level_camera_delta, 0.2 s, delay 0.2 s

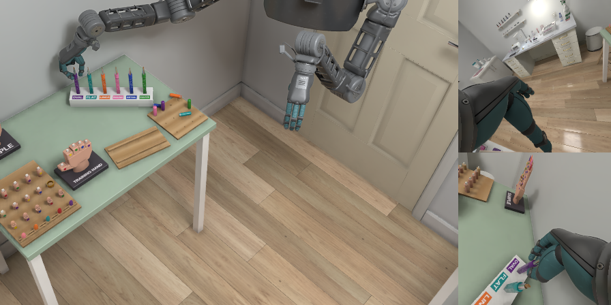R -463 1412 1549, 10 99 3, -96 11 -26, 15, tips 15 32 124, 24 62 126, 6 62 125, -10 41 66. L 282 1234 1228, 0 100 0, 19 0 98, 96, tips 15 12 123, 21 -106 124, 4 -106 125, -13 -107 122. Base. Camera 2301, 5 76 65, 100 -7 0

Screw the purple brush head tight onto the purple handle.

R499499500499424501499t499500500i500500500m500499500r500500500 L500500500 B500500500
